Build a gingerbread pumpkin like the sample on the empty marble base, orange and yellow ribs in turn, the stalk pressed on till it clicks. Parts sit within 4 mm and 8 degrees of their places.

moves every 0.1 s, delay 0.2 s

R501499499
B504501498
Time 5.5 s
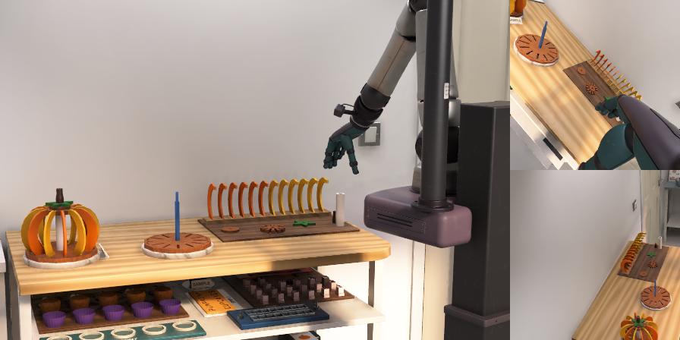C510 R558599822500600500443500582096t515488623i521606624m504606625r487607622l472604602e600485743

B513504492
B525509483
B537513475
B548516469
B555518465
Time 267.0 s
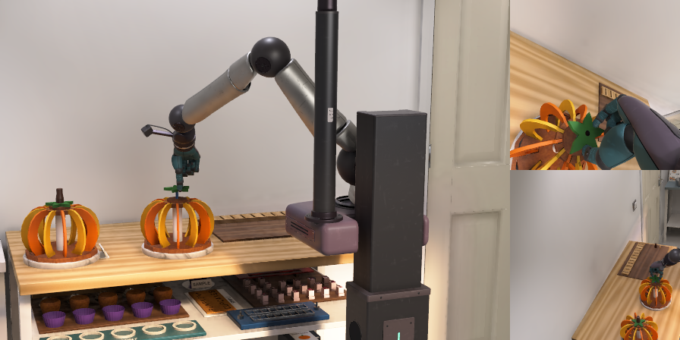C510 R444616845499600500499500600019t515523625i515570625m506544567r490542560l478540554e508521768

R501501499
R502501499
R502501500
R502501500
hold
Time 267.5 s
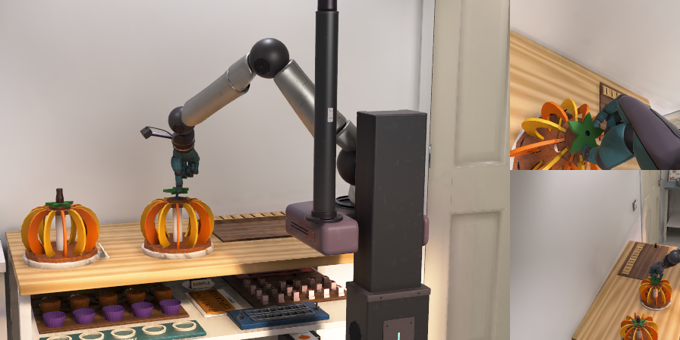C510 R444618845499600500499500600019t515523625i515570625m506544567r490542560l478540554e507522767

hold
R501500499
hold
hold
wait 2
R502503500
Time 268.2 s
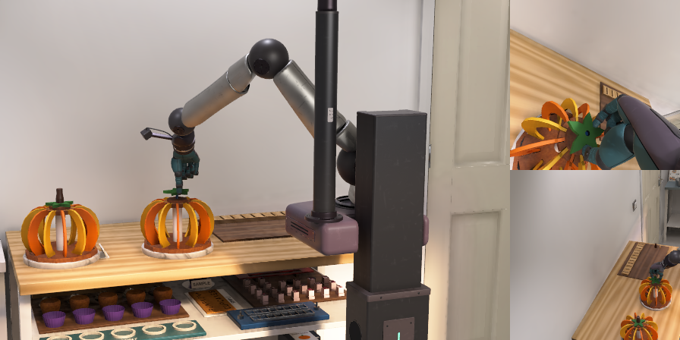C510 R444618845499600500499500600019t515523625i515570625m506544567r490542560l478540554e507522767

R502508500
R502510499
R501510499
hold
hold
hold
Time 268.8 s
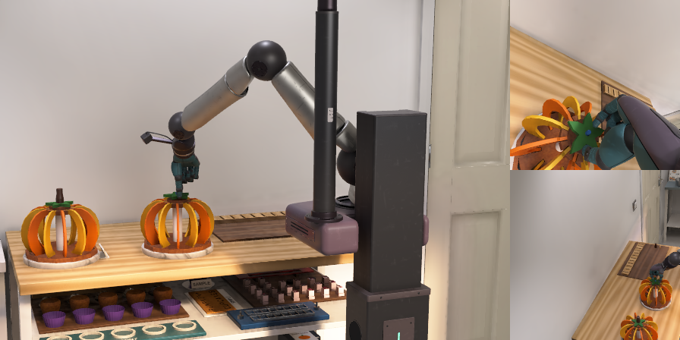C510 R444622845499600500499500600019t515523625i515570625m506544567r490542560l478540554e506524767

hold
Rt500504499i500497500l500500501
Rt500501500i500499500l500500501
Rt500499500i500501500l500500499
Rt500496500i500503500l500500499
Rt500495500i500504500
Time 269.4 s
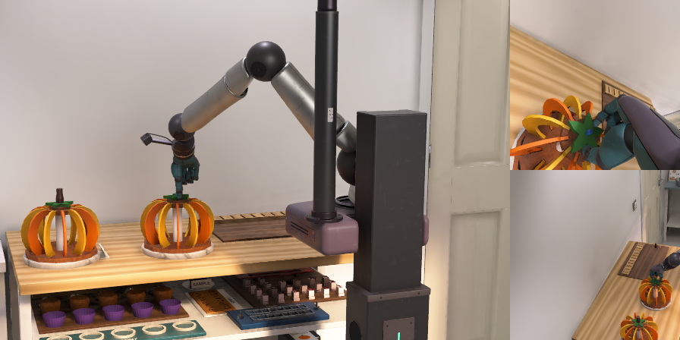C510 R444622845499600500499500600020t515522625i515571625m506544567r490542560l478540555e505524767

hold
Rt500498500m500500503r500500502l500500502
Rm500500505l500500503
R502498500t500501500m500500505
R502492499m500500502r500500502
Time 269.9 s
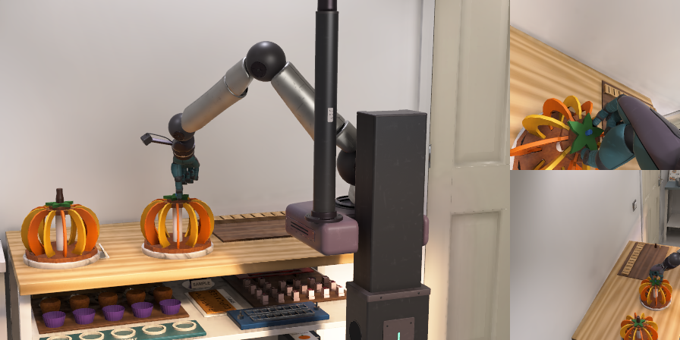C510 R444622845499600500499500600026t515518625i515575625m506544570r490542562l478540555e505524767

R502484499m500500502l501500502
R501479499m500500502r500500502
R501478499
R501484500r500499501l500500501
Rr500499501
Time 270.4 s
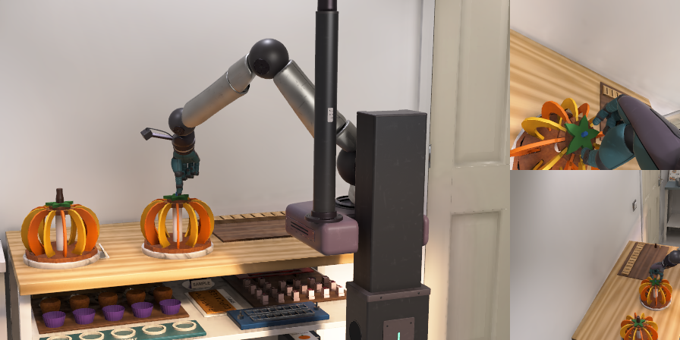C510 R444618845499600500499500600026t515519625i515575625m506543574r490542564l479540558e507522767

Rl500499501
Rr500499501
hold
R502499499
Rt500499500i500502500m500500501
Rt500493501i501509502m499501512
Rt500482501i502519501m499511532
Rt500474499i505523500m498540547
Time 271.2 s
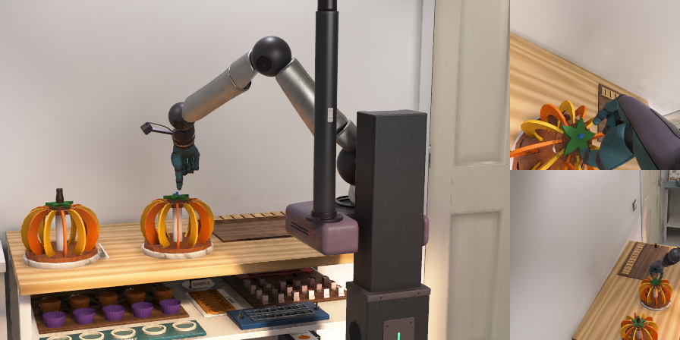C510 R444615845499600500499500600029t515517625i515578626m506543577r490540566l478539559e509521767

Rt501476497i504519497m501559537
Ri503513497m501545518
Ri505506498m502527502
Rm501511500
hold
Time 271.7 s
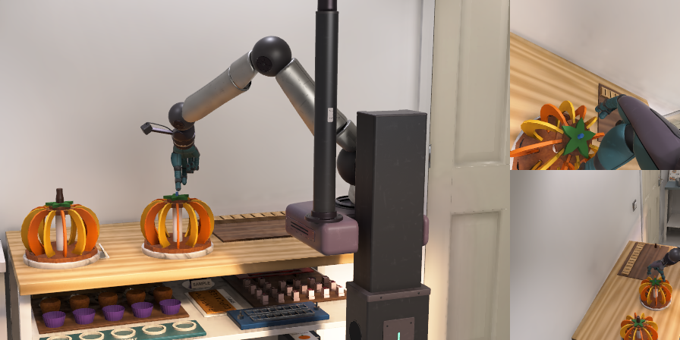C510 R444615845499600500499500600096t515489623i520605624m506598626r490540566l478539559e509521767

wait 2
R503499500t500502501i500499501m500499500
R510501505500502500500t500517502i500483502m500488500
R521504513500504500500i500483501
R536507523500507500500t500513501i500488500m500490500
R549510531500510500500i500491499m500489499
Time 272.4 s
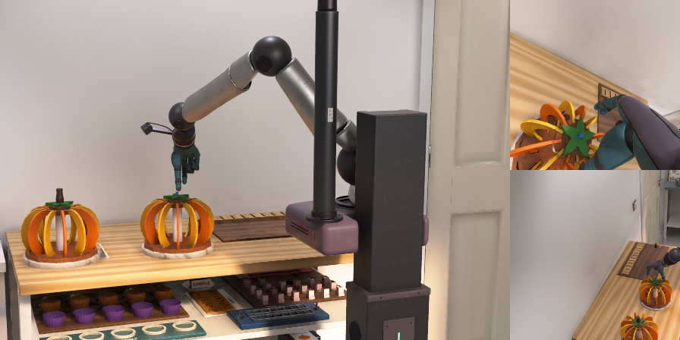C510 R446615845499600500500500600088t515495624i524595626m506600626r490540566l478539559e509521768

R559512537500512500500i500488500m500489499
R565514541500514500500t499500498i500488500m500488500
R568515543500514500500t500506499i500488500m500488500
R569515544500514500500t500508499i500495500m500488500
R569515544500514500500t500510500i500496500m500495500
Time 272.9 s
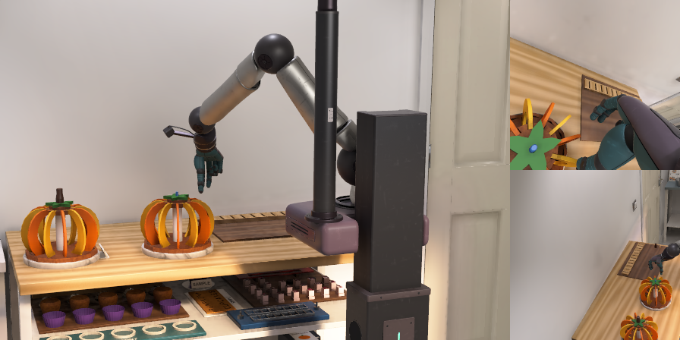C510 R463619857499600500513500599062t515504625i524579625m506584625r490540566l478539559e511519772

R570515544500514500500t500511500m500495500
R570515544500515500500t500501500m500499500
R570515544500515500500t500504499i499496499m500495499r500501498l501500499
R569515544500515500500t500505500i500499500m500499500r500501500l501500500e503508540
R570515544501514500500t500505500r500500501
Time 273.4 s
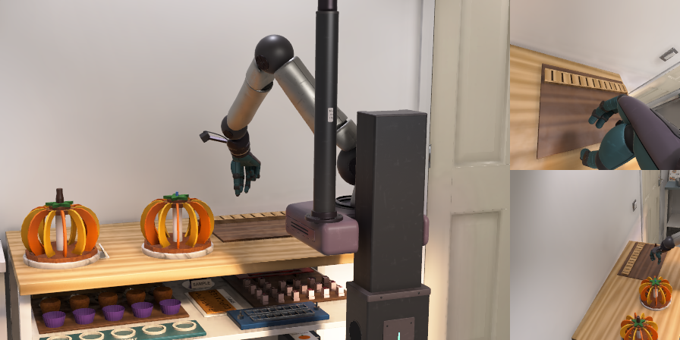C510 R494626878499600500534500594041t515516625i524572625m506573625r490540566l478539559e511521786

R569515544501514500500t500501500m500500501l500500501
R570515544500514500500t500505499i500498499m500497499r500500499l500500499
R569515544500514500500t500501500i500501500m500501500r499500500l499500500
R569515544500514500500t500501500m500501500l500500501
R570515543500514499500r500500501l500500501
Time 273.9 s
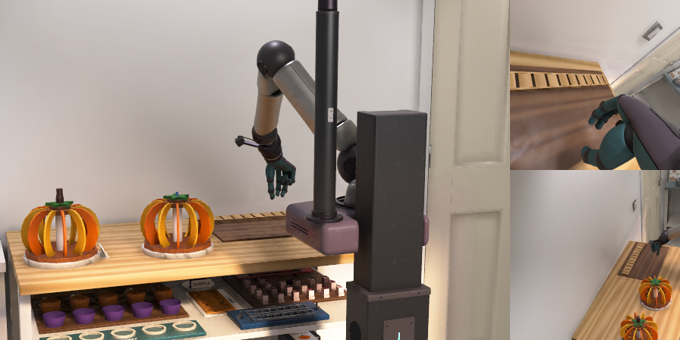C510 R518632894499600500551500586034t515521624i524570625m506570625r490540566l479539559e513524800

R570514543500515499500
R568514542500514500500
R565514541501514500500
R557513536501512500500
R548513530501510500500
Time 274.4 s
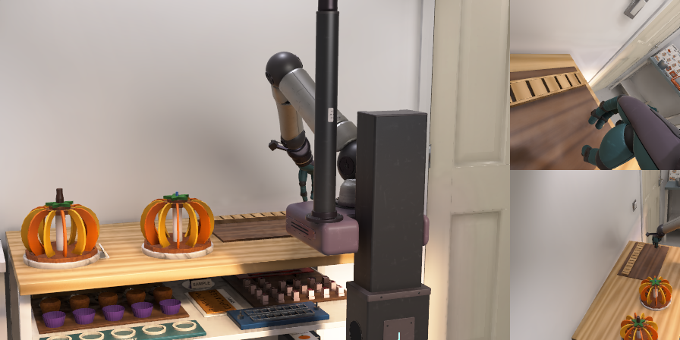C510 R549639914500600499568501573034t515522624i524571625m506571625r490540566l479539560e521534824

R535514521500507500500
R525515514500505500500
R514511508
hold
R503502501
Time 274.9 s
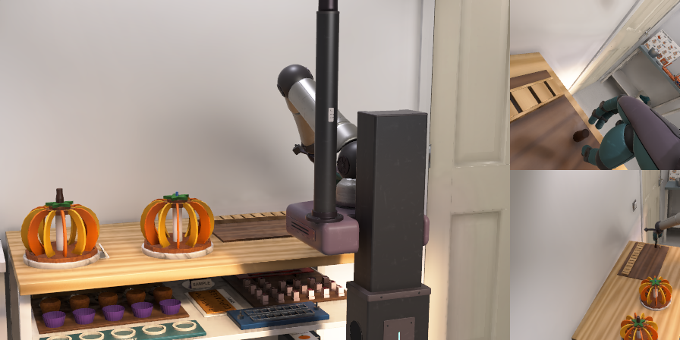C510 R564644924500600500576501565034t515522624i524572625m506571625r490540566l479539560e527541834

hold
hold
hold
R500505499
R500512499
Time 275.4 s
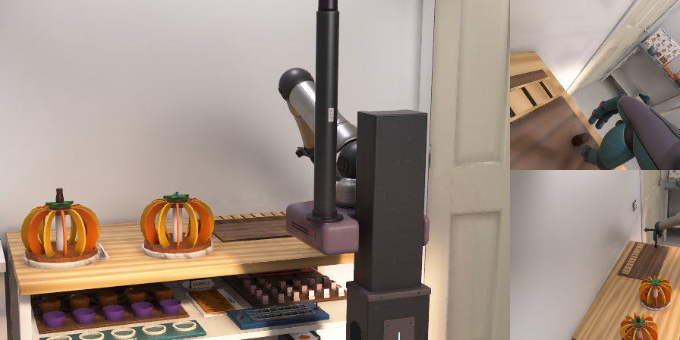C510 R566646926500600500577500564034t515522624i524572625m506571625r490540566l479539560e528543836

R500516499
R500517499
R501516499
R501514499
R501510499
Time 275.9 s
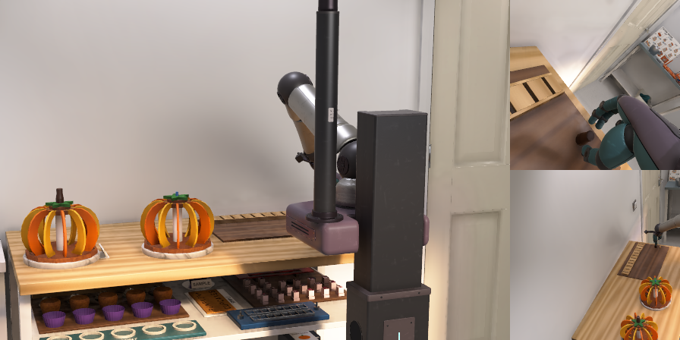C510 R566652925500600500577500564034t515522624i524572625m506571625r490540566l479539560e527547838

hold
hold
Rt500504500i500495500m500495500
hold
Rt500504500i500495500m500495500
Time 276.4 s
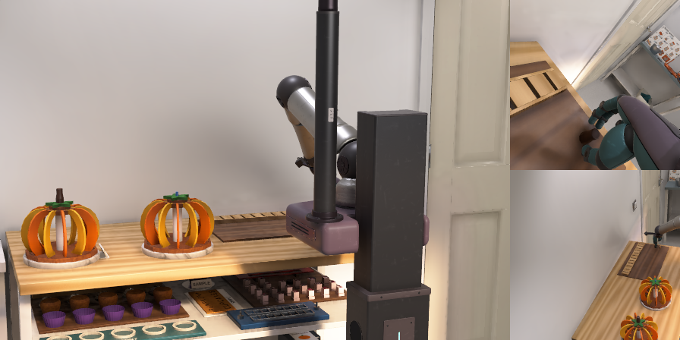C510 R566654925500600500577500564033t515523624i524571625m506570625r490540566l479539560e526548838

Rt500504500i500495500m500495500
Ri500495500m500495500
Rt500503500i500495500m500495500
Rt500504500i500495500m500495500
Ri500495500m500495500
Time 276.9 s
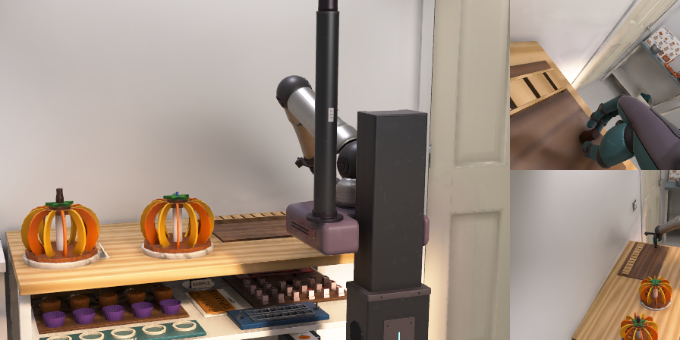C510 R566654925500600500577500564019t515528624i524562625m506562625r490540566l479539560e526548838

Rt499504500i500495500m500495500
Rt499501500i500494500m500495500
Ri499499499m500499499
Rt501507498i499498499m500498498r500500499l500500499
Rt502512496i499498498m500497497r500500497l501500497
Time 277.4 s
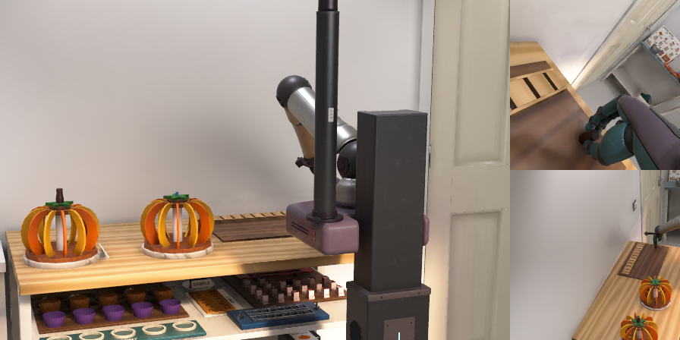C510 R566654925500600500577500564012t515530625i524556626m506557626r490540566l479539560e526548838

Rt502513496i499495498m500495498
Rt501511497i499494498m499494498r500500497l501501497
Rr500500497l501500497
Rr500500497l501500498
Rr500500497l500500498
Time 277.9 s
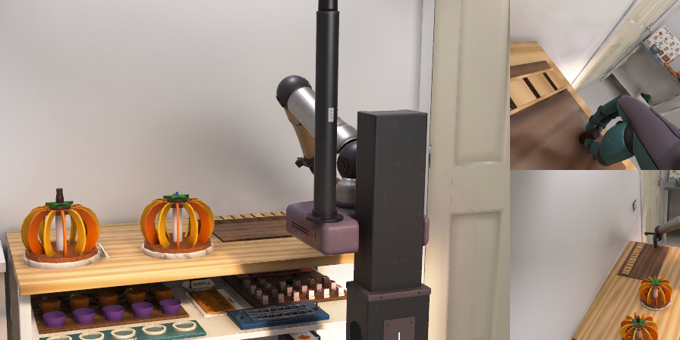C510 R566654925500600500577500564010t515533624i524557625m506557625r490540563l479539556e526548838

hold
Rr500500497l500500498
hold
R498495498r500501498l500501498
R494486495
R483479488
R467475478r499501499l500501499
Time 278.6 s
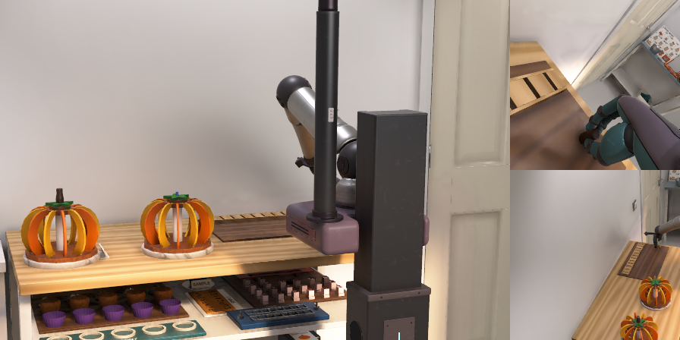C510 R566654925500600500577500564010t515533624i524557625m506557625r491540558l479540552e526548838

R452475468e473477464
R441474460e468476456
R436473457r500501499e468477451
R434473455e470479448
R433473455e474481447
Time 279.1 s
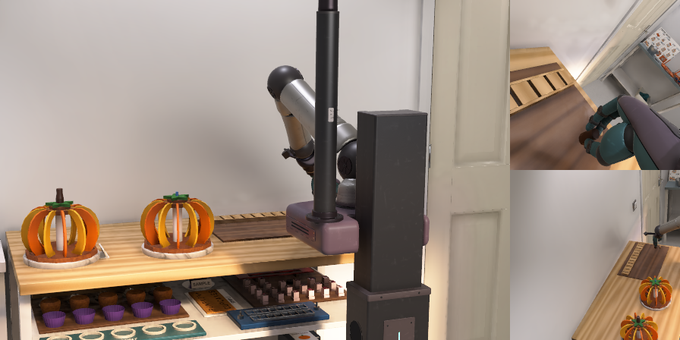C510 R552645917500600500577500564010t515533624i524557625m506557625r490542557l478541551e518540827

R433473454
R434473455
R434473455
R434473455
R433473455
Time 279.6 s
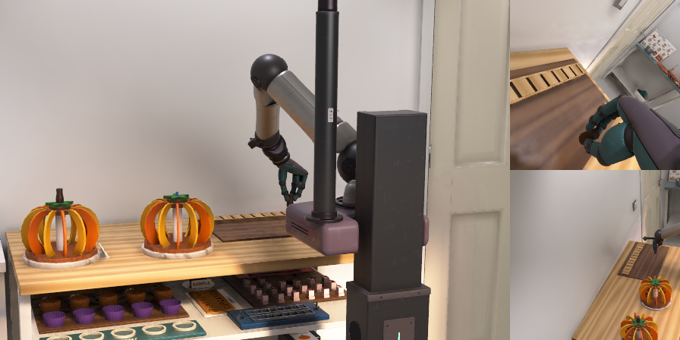C510 R522633897500600500577500564010t515533624i524557625m506557625r490542556l478541551e506531801

R433472455
R434472455
R434472455
R434472455
R433472455
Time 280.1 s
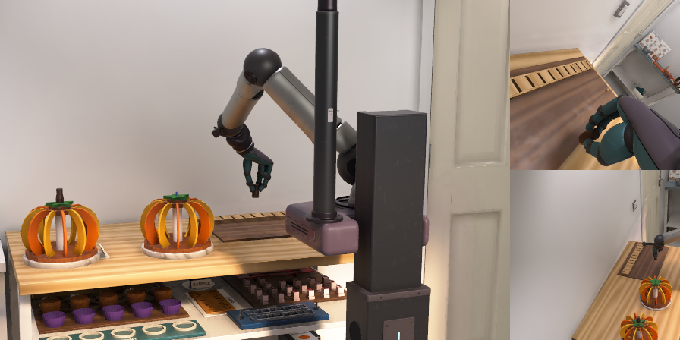C510 R494622879500600500577500564010t515533624i524557625m506557625r490542556l478541551e503528785

R434473455
R434473454
R434473454
R435476455
R437482457
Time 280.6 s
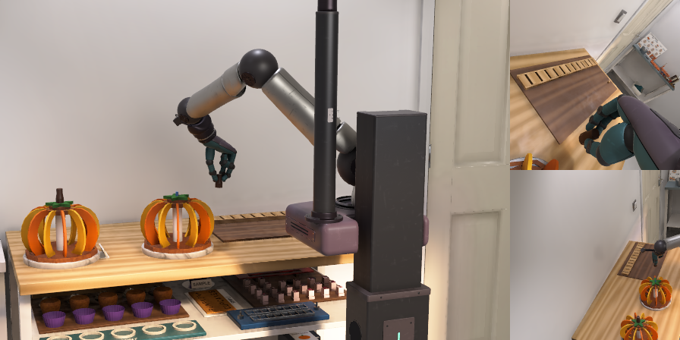C510 R469612862500600500577500564010t515533624i524557625m506557625r490542556l478541551e501529777

R446492463
R461505473
R477511483
hold
R497504496
